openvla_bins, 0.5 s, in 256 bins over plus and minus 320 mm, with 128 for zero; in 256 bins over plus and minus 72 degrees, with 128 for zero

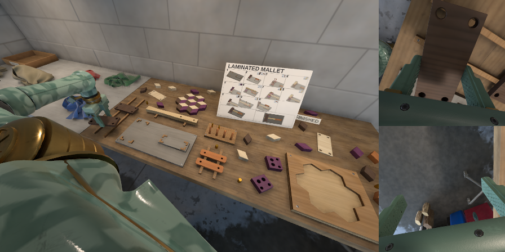R 515 376 206, 0 69 72, 36 -67 65, 110. L -427 -30 688, -1 70 72, 10 -71 69, 58. Base. Camera 554, 0 -69 -72

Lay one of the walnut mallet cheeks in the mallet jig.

128 128 128 128 128 128 255 158 128 125 128 80 79 111 128 128 128
